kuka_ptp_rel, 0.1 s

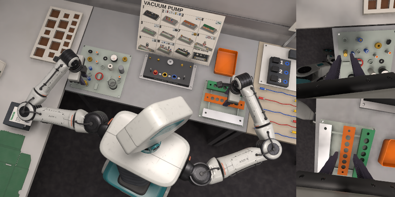R joints 89 47 -79 96 90 -99 126, 484 -246 908, 0 1 -100, 97 23 0, 55. L joints 111 111 -90 128 97 -110 -52, 238 463 931, 0 -1 -100, 95 32 0, 32. Torso joints 294. Base. Camera -69 -76 2267, 26 14 -96, 45 -89 -1

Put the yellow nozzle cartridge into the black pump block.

L: PTP_REL {A1 0.06, A2 0.05, A3 0.01, A4 0.05, A5 0.03, A6 -0.07, A7 0.00}
